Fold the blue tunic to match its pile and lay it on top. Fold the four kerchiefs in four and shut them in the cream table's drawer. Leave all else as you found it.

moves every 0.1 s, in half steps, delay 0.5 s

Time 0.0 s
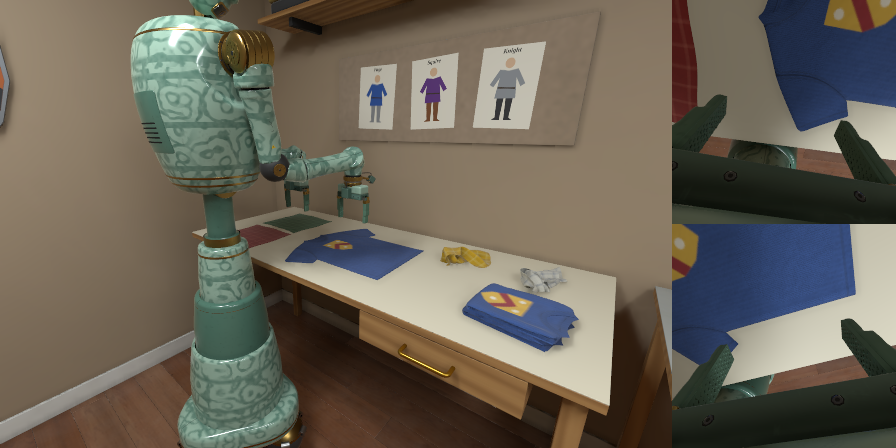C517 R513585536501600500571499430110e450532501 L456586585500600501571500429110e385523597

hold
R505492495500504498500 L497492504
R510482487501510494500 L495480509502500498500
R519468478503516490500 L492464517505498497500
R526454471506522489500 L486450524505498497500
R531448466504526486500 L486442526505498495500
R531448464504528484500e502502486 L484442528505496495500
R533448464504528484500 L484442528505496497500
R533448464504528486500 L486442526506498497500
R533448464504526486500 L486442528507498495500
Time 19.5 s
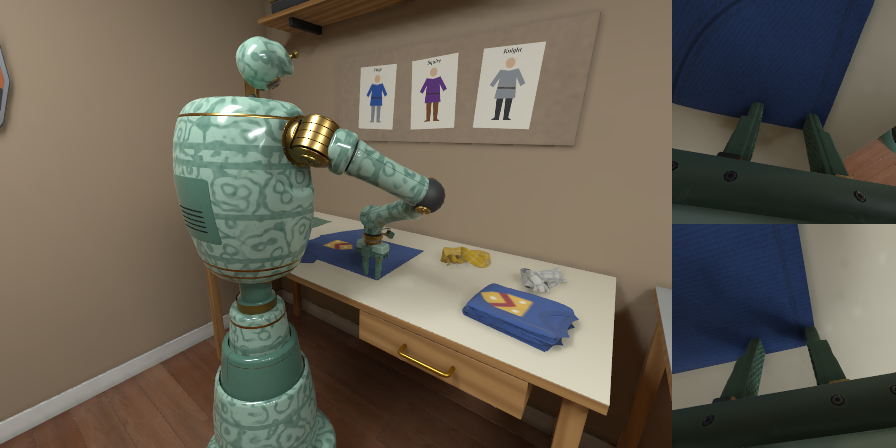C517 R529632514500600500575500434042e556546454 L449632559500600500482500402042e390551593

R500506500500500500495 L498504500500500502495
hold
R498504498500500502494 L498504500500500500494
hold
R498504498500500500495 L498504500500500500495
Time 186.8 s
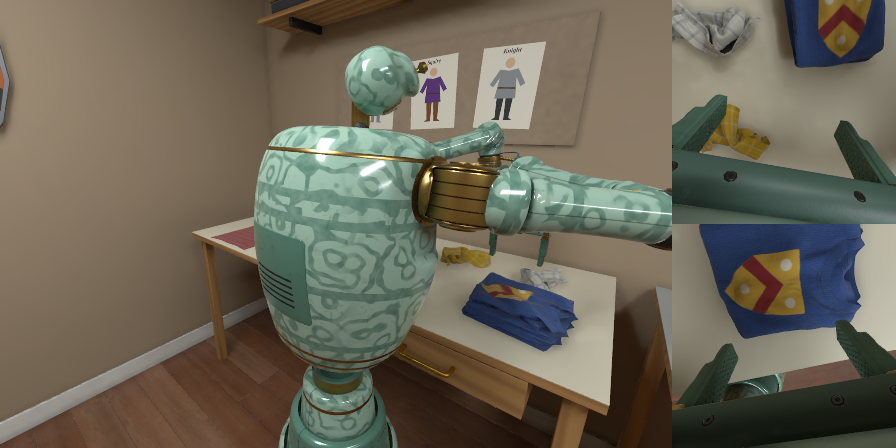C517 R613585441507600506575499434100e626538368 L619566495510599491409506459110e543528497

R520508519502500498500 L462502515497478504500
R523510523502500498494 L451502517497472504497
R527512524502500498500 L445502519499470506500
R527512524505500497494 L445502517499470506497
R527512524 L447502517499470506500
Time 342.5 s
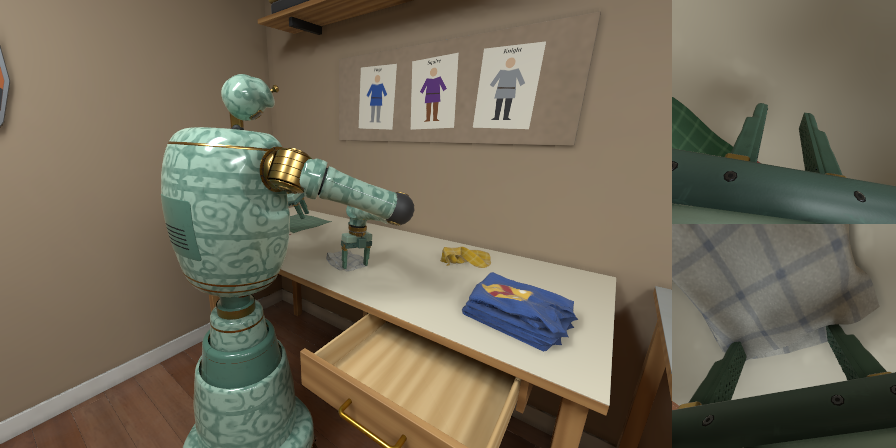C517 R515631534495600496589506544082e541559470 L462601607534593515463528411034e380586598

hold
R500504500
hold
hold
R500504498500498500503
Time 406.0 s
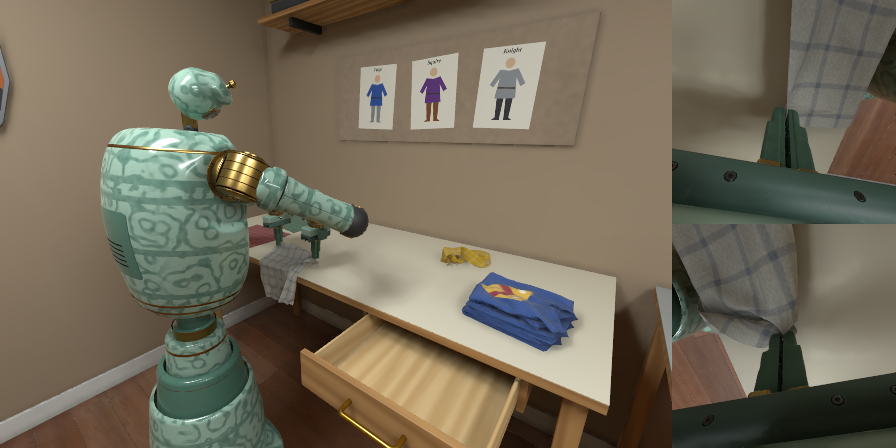C517 R479622534495600504566500575001e508566464 L438621571506600496434501425002e363580575

B524500500
B523500500
B522500499
B521499499
B519499500
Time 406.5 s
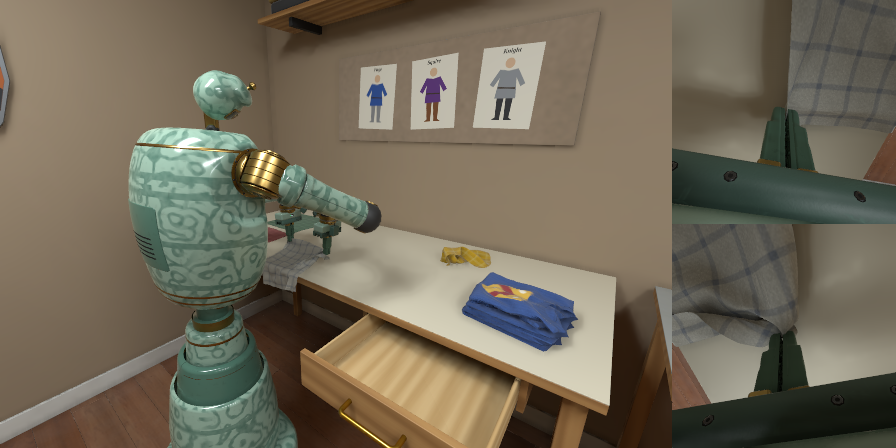C517 R490622546495600504566500575001e520566477 L449622583506600496434500425002e375580588

B518500500
B516500500
B514500500
B512500500
B510500500
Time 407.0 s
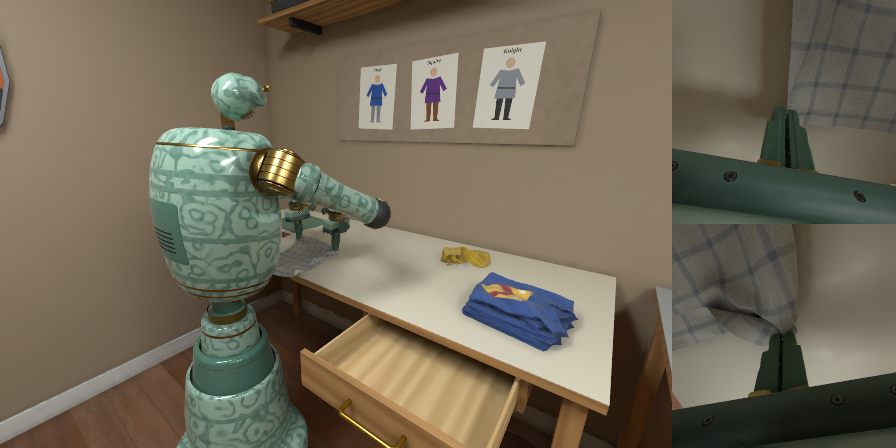C517 R498622554495600504566500575001e528566485 L458622592506600496434500425002e383580597

B508500500
B506500500
B504500500
hold
hold
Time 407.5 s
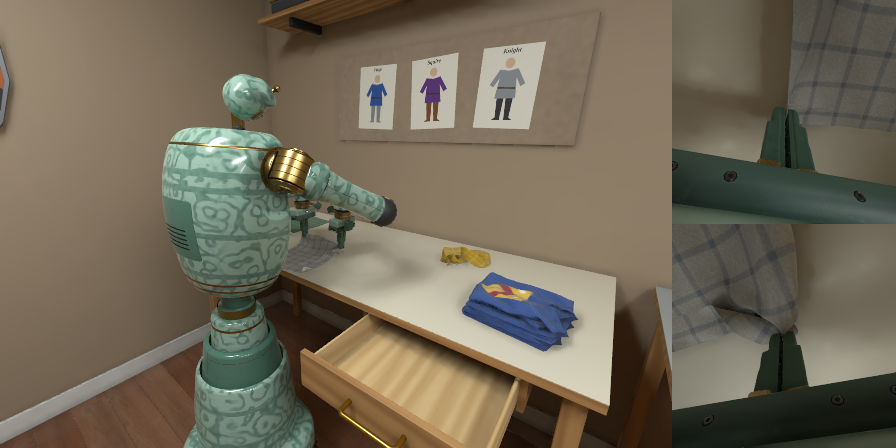C517 R503622560495600504566500575001e532566490 L462622597506600496434500425002e387580602

hold
R507502509 L505504509497500504500
R513508520498500498500 L513508520495500509500
R522514533497500495500 L524512532492500515500
R529516540495500495500 L529516540489500519500
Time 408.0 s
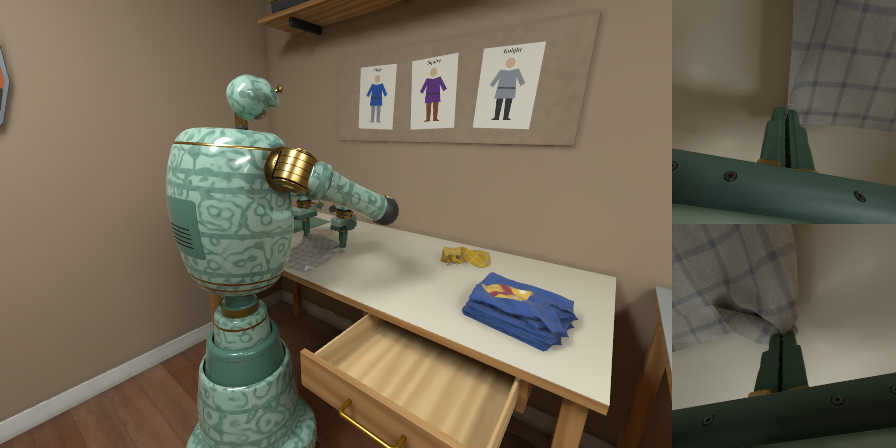C517 R504622561495600504566500575001e534566492 L464622599506600496434501425002e389580604

R532516543495500495500 L530518545489500519500
R532518543497500494500 L530520545489500519500
R531520539 L532520543488500516500
R527520536 L533518537486500514500
R524518530 L528516530488500510500
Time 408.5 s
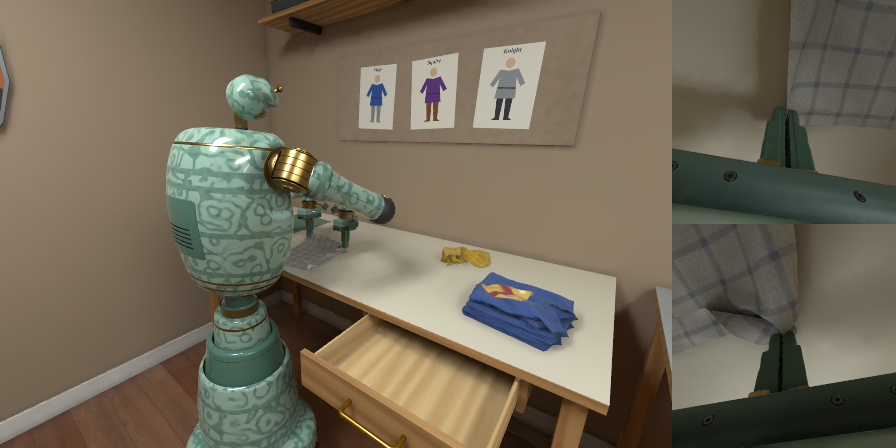C517 R509625568497600502566501575001e531566498 L468625605495599489434488426002e399577604

R517512521 L519514521493500509500
R509506509 L509506511
L503500505500500500500
hold
hold
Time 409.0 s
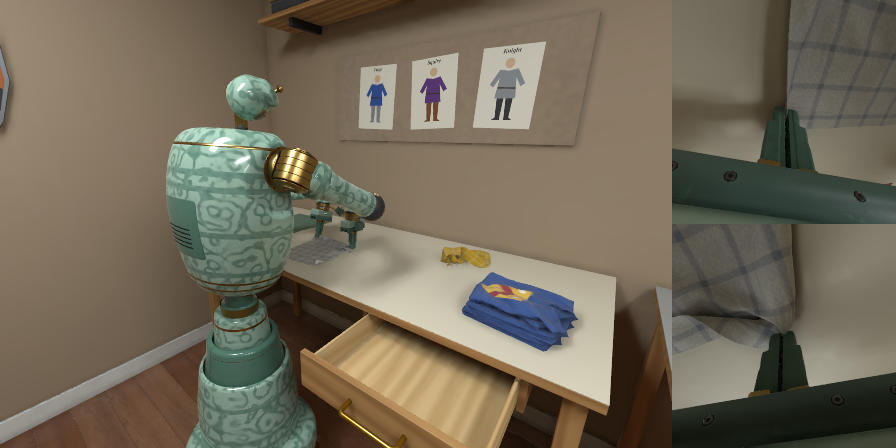C517 R516629578500600500566501575001e526566506 L476629615480595477437470428002e418570599

hold
L498500498
R500500500
R500502500
hold
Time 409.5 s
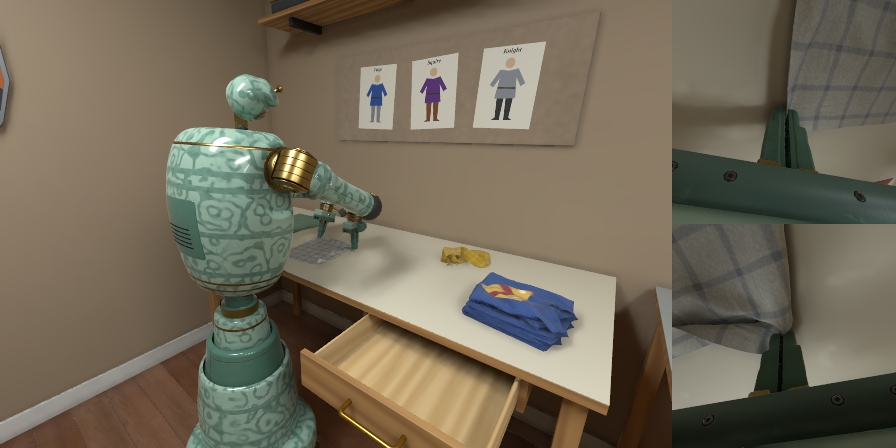C517 R518631580500600500566500575001e524566508 L478631618478594474438466429002e430563595

hold
R500502498500500500510
R500500500500500500506
R502496502500500500505
R503494505
R507498507500500500516
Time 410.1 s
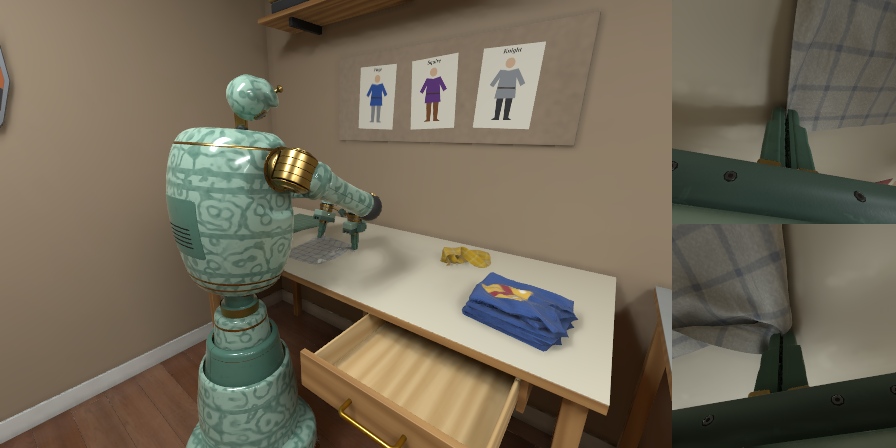C517 R518631580500600500566500575001e524566508 L478631618478594475438466429002e430563595

R509500509
R509498511500500500512
R509498511
R509500509500500500505
R507500507
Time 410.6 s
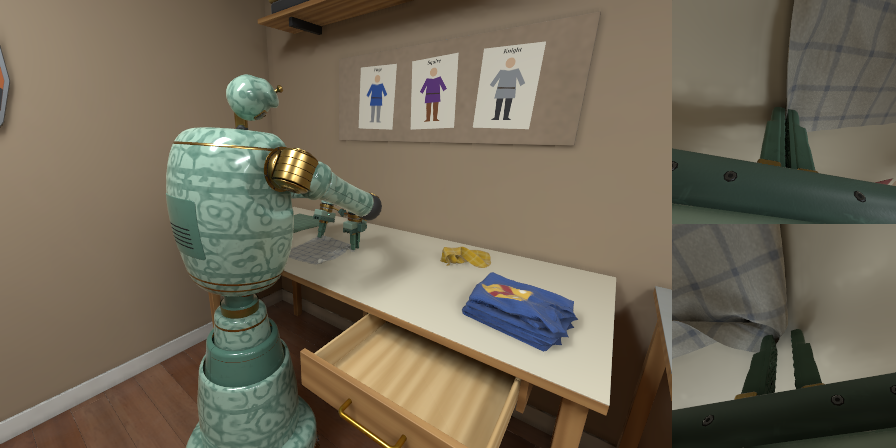C517 R519631580500600500566500575030e523566509 L478631618478594475438466429002e430563595

R503500505
R502502502
hold
hold
hold
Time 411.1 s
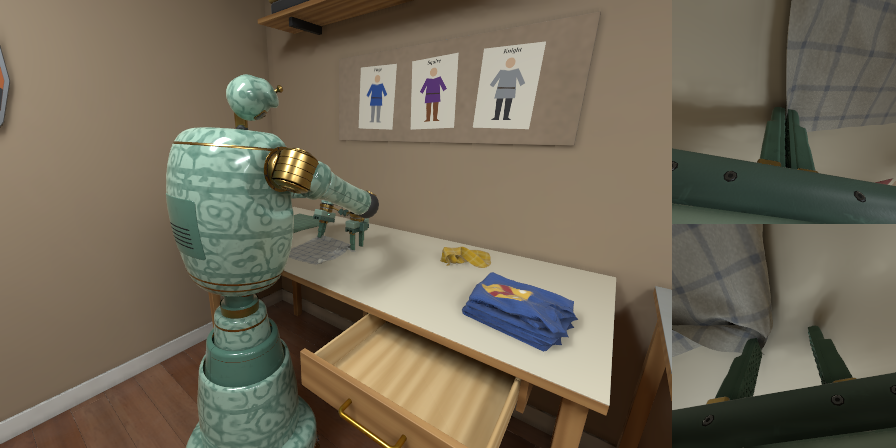C517 R521631583500600500566501575049e521565512 L478631618478594475438466429002e430563595

R498484498500500498500
R499468496500500498497
R497452492
R494442483
R486444470
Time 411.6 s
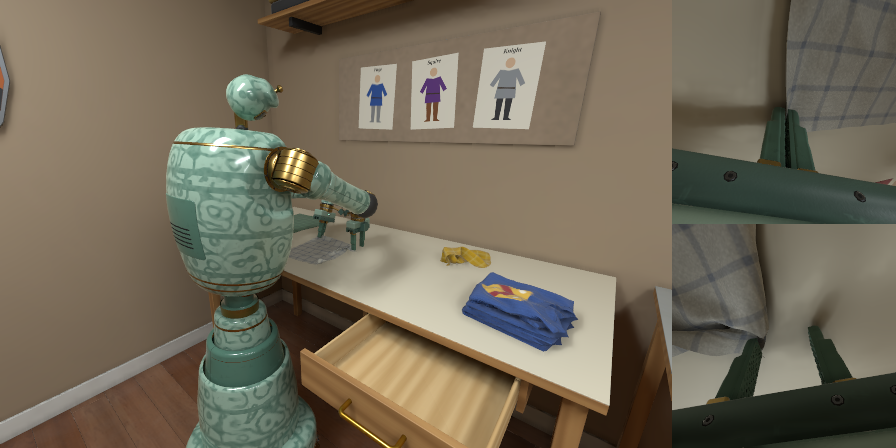C517 R521632584500600500566500575049e521565513 L478631618478594475438466429002e430563595

R480452459
R477458450
R475460446500500500496
R474460444
R472460443498500502497
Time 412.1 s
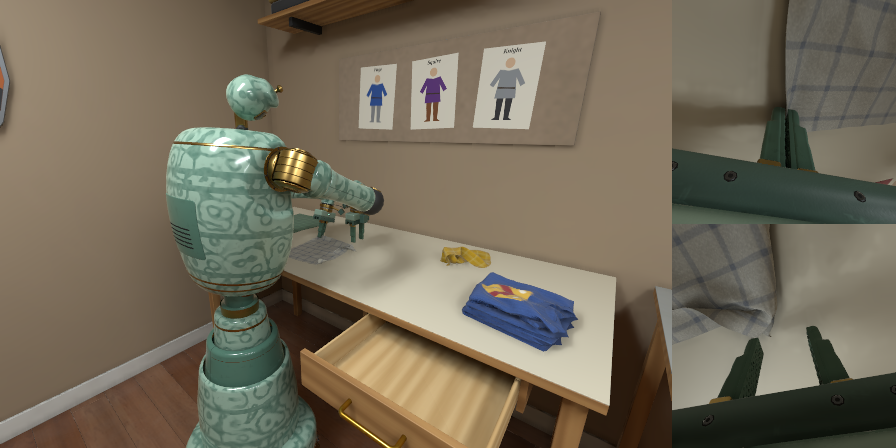C517 R520619580501600501566499575046e527561508 L478631618478594474438466429002e430563595

R473460446
R473462446
R478470455
R484478469
R492488485
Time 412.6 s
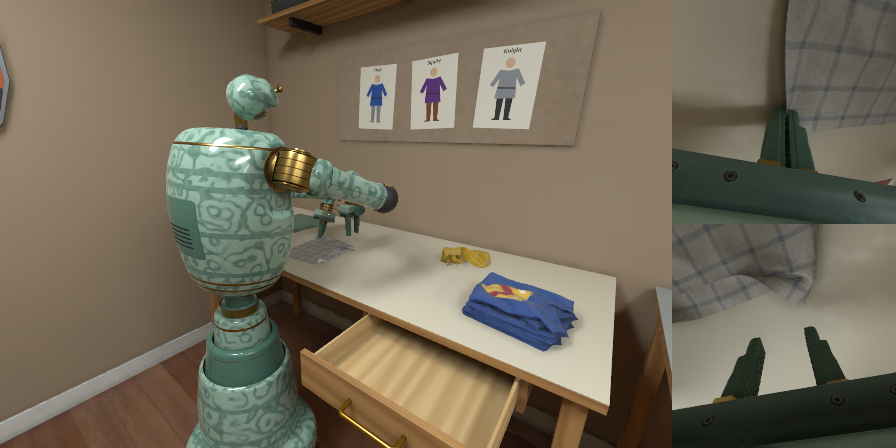C517 R513608566501600501566498575041e536556497 L478631618478594474438466429002e430563595

R497496494
hold
hold
L500500500500500500510
L500500500500500500506
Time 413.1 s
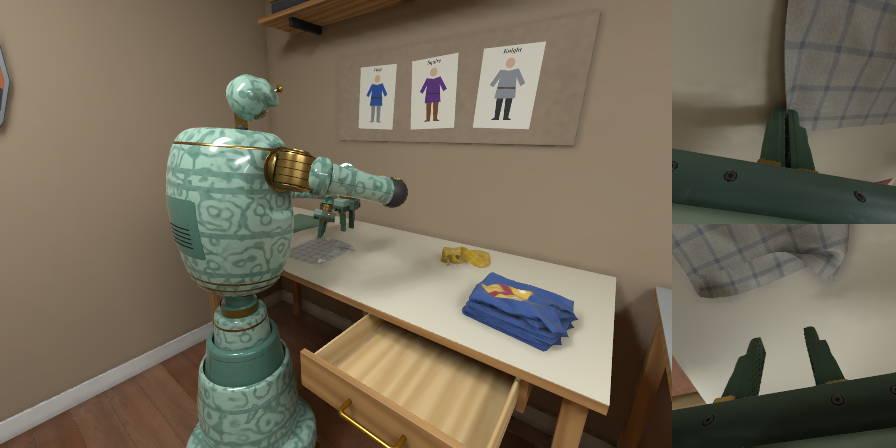C517 R509601556501600501566499575041e541551492 L478631618478594475438466429002e430563595

hold
hold
L498498498500500500507
hold
hold
hold
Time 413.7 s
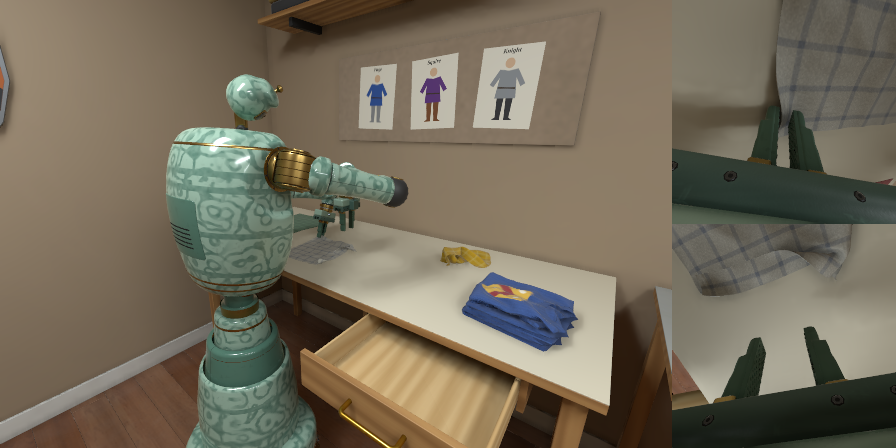C517 R509601556501600500566499575041e541551491 L478631618478594474438466429007e430563595

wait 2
R494508501500500500505 L505500507505500495500
R490518503500498500517 L512500514511500491500
R483528504500496500500 L517500523516500486500
R479534503500494500517 L523496525521502481514
R473538504 L518478515521502481500
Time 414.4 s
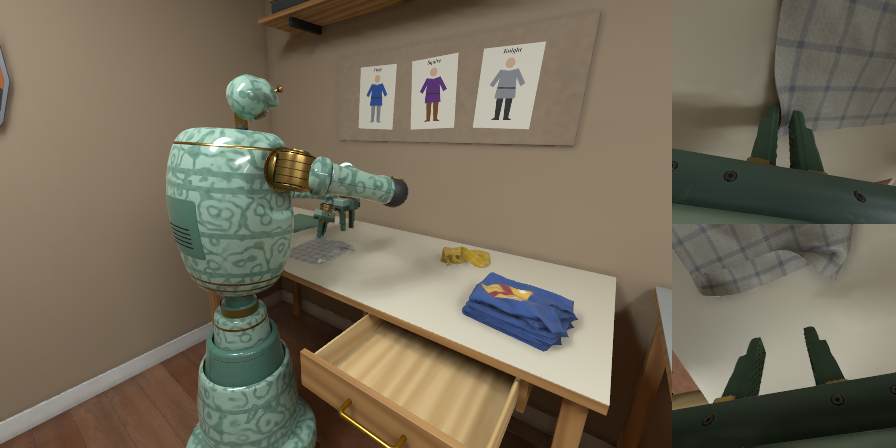C517 R509601556501600500566499575041e541551491 L478631617477594474438466429012e430563595

R471538508500496500509 L508460497518500484517
R475532507500496500500 L493460475514498490500
R481522503500498500504 L486468456507498493516
R488516502500498500500 L482478443503498494500
R490512503500498500504 L477486436502498498515
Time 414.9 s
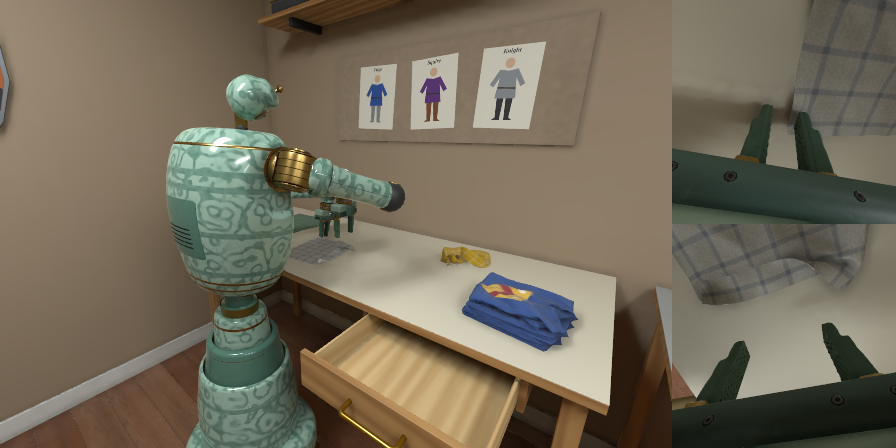C517 R505608557500600500564500577075e539555493 L482630622489599488434484426026e424566598

R490510503 L475490434
R492512501500500500505 L475490434500500500515
R492512501 L475490434500498498500
R492512501502498500503 L475490434500498498513
R492516501 L477496436500498500500
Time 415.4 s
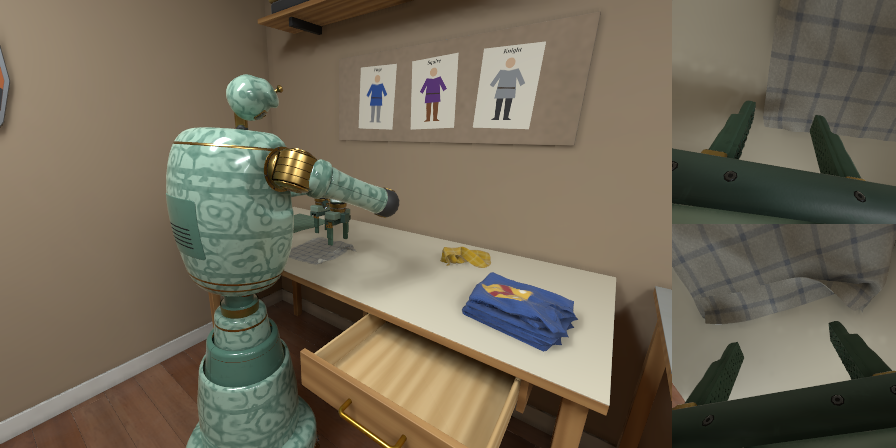C517 R499615558500600499561500579092e535561496 L479621611498600498435498424072e408573603

R492522501 L480508443500498500500
R492536501 L486530456500496502500e492528483
R492546501500498500500 L490550470500494502500
R494544499 L495550479
R496532499 L496536487500498500500
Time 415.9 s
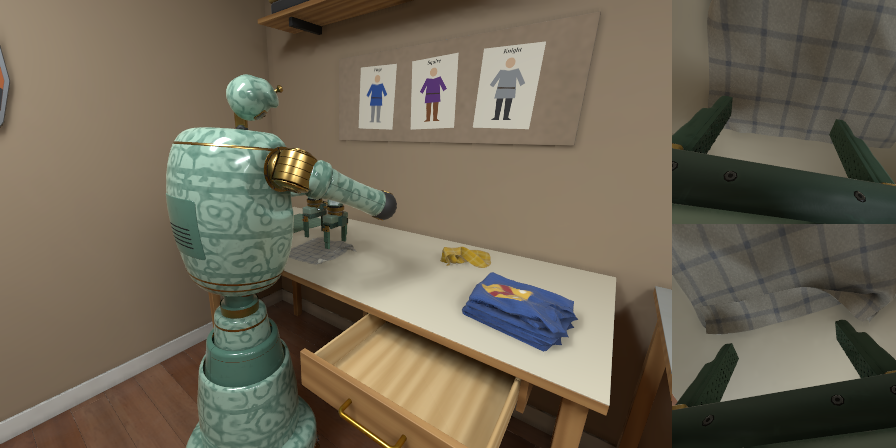C517 R497619559500600500561500579100e534563497 L473619595500600500436500423100e402575605

R498516500 L497518494
R498504500
R500500500
hold
hold
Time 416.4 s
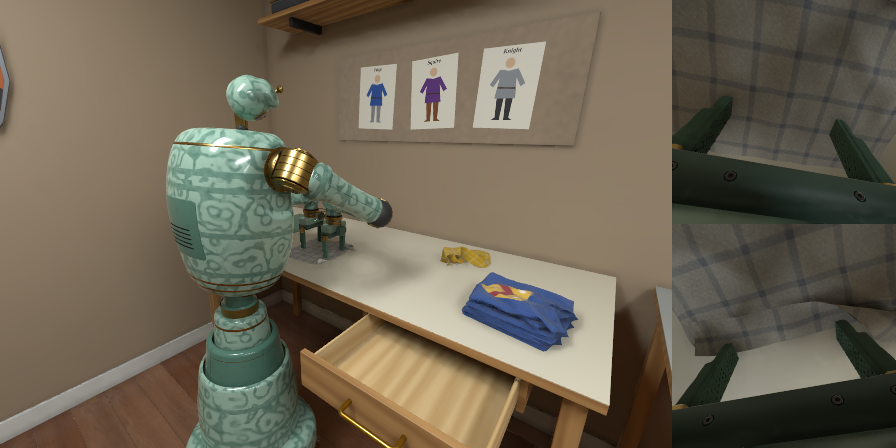C517 R495629559500600500560500580100e530569497 L470629586500600500439500421100e400581600

L500500498
R500502498 L500502498
hold
R500502500 L498502500
R498502500 L498502500
R498502500 L500502500
R500502500 L500502500
R500502500
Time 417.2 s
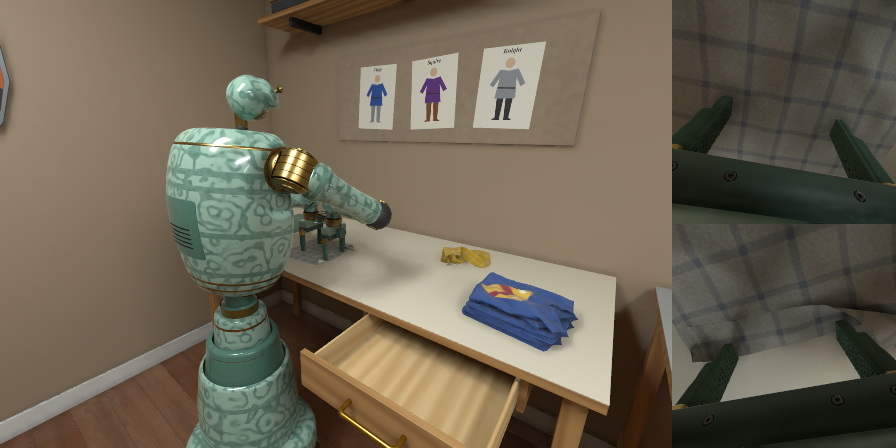C517 R495631559500600500560500580100e530570496 L470631585500600500439500421100e399583599

R500502498 L500502500
R505502495 L500502500
R509502491 L498502498
R514502490 L498502498
R518502488 L500502500
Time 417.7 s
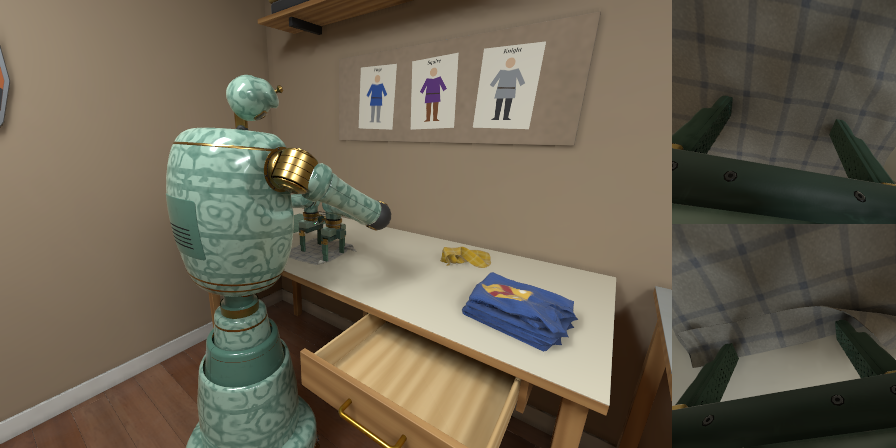C517 R495631559500600500560500580100e529571496 L470631585500600500439500421100e399583599

R520502487 L500502500
R521502483
R521504483 L500502500
R520504485
R518502486
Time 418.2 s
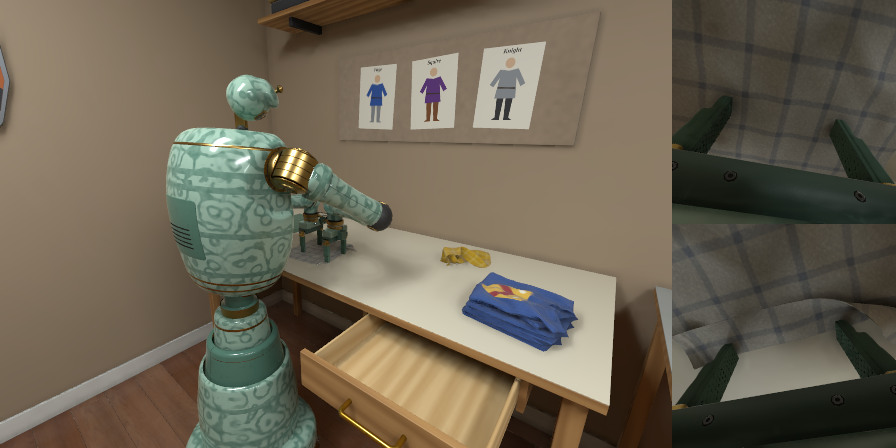C517 R498632558500600500560500580100e531571493 L470632585500600500439500421100e399583599

R514502490
R509502493
L498502500
hold
hold
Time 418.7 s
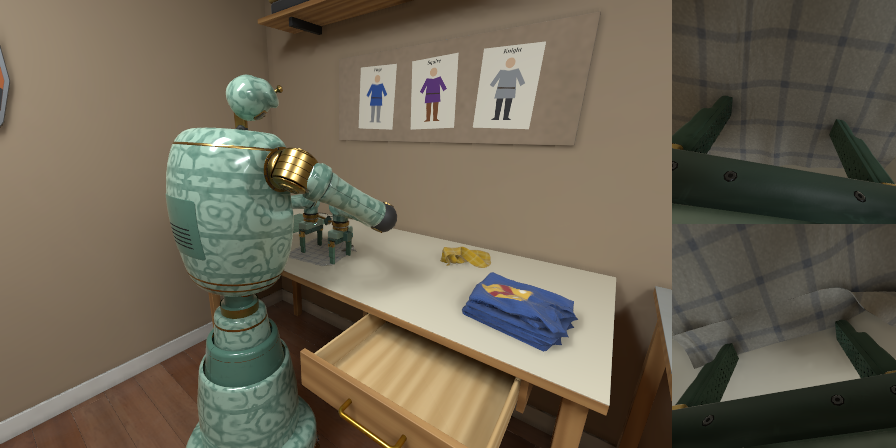C517 R503632554500600500560500580100e534570488 L470633585500600500439500421100e399583598

hold
R500504500 L500504500
R500506500
L498506500
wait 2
R500508498
